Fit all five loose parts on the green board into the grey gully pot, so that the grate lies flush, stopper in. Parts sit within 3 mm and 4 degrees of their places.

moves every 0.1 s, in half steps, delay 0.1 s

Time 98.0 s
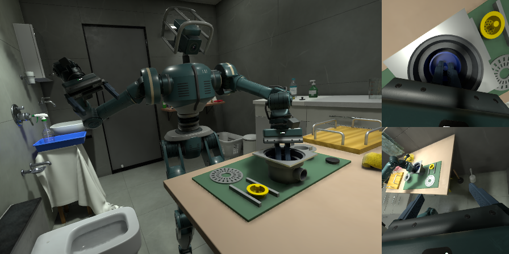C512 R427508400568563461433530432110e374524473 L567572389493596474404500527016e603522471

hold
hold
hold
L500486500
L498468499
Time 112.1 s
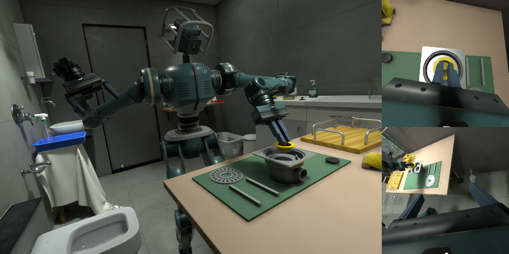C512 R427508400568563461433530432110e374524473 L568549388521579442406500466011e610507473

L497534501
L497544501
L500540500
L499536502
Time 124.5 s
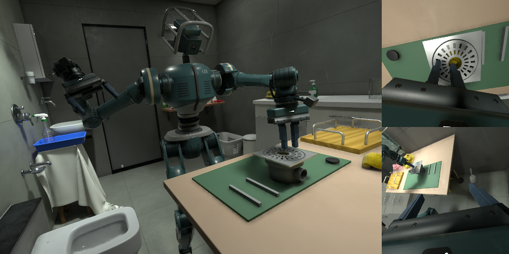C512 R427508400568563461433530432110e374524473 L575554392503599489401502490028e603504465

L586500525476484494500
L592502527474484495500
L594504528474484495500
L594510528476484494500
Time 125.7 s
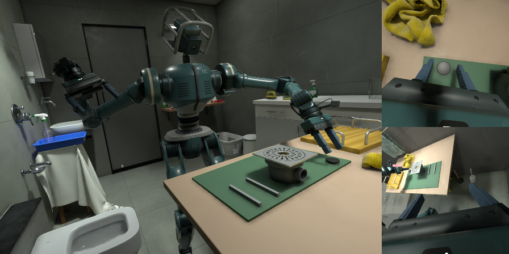C512 R427508400568563461433530432110e374524473 L620567405524581447409500459056e626510505

hold
hold
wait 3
L499508497
L499516497
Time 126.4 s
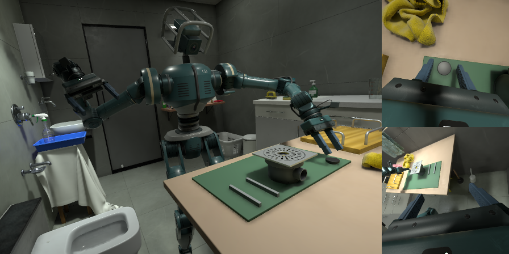C512 R427508400568563461433530432110e374524473 L620568405524581447409499459056e626511506

L499526497
L498528499
L498526499
L500520500499500497476
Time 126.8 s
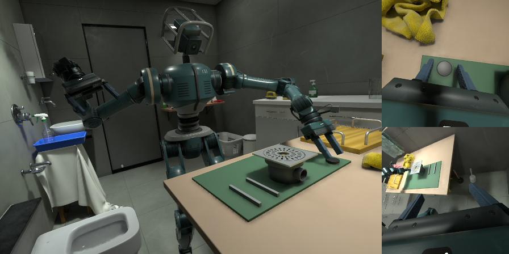C512 R427508400568563461433530432110e374524473 L619572404524581447409499459056e625513505

L500512500
L500506500500500500500
hold
hold
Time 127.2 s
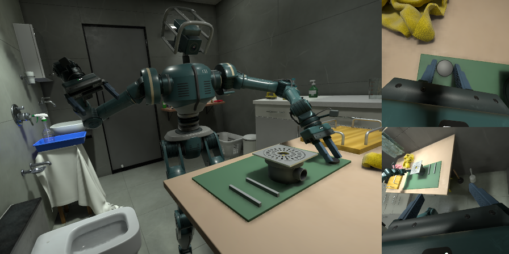C512 R427508400568563461433530432110e374524473 L620575404524581446409500459040e625514504

hold
hold
L500500500500500500490
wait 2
L497486498
L489470495500502500500
L469452489500506500500
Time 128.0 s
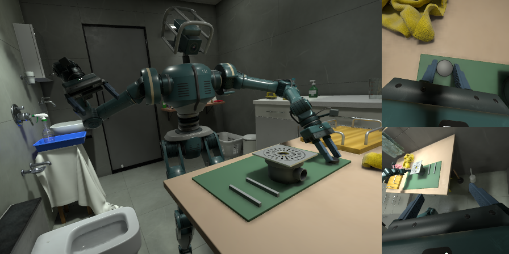C512 R427508400568563461433530432110e374524473 L619573404524581446409500459039e625514504

L449444483500506500500e499482480
L432440477500508500500e495482468
L425440475500508500500e490488460
L421444474500508500500e489490459
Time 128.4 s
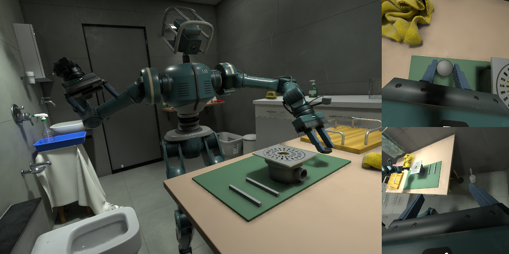C512 R427508400568563461433530432110e374524473 L608562401522581445407500464039e625510501

L419444473500508500500e484488451
L416450471500508500500e479490445
L414460470499508502500e476494446
L412476471499510502500e469496441
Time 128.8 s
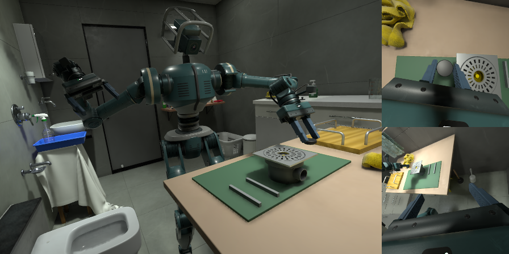C512 R427508400568563461433530432110e374524473 L591551395518581444405500469039e621508491

L413490472500510500500
L419504473500508500500
L429512477500506500500
L451520484500504500500
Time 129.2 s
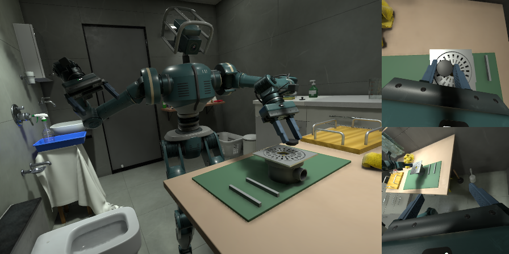C512 R427508400568563461433530432110e374524473 L573549389515581443403500475039e615509479

L471522490500504500500
L487516494
L496506499500502500500
hold
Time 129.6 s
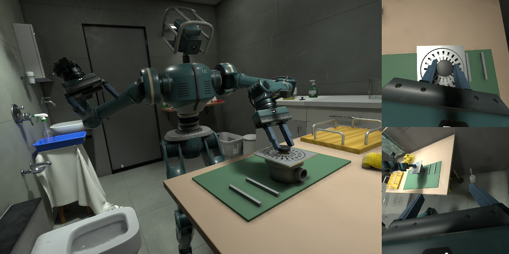C512 R427508400568563461433530432110e374524473 L567553387513581443403500477039e610511474

hold
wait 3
L502506501
L503514502
L503520502
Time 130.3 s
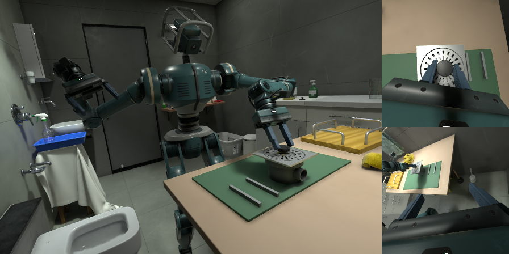C512 R427508400568563461433530432110e374524473 L567553388513581443403500478039e611511475

L502522501502500501500
L500528500504500501500
L499536502506500502500
L499544502508500503500
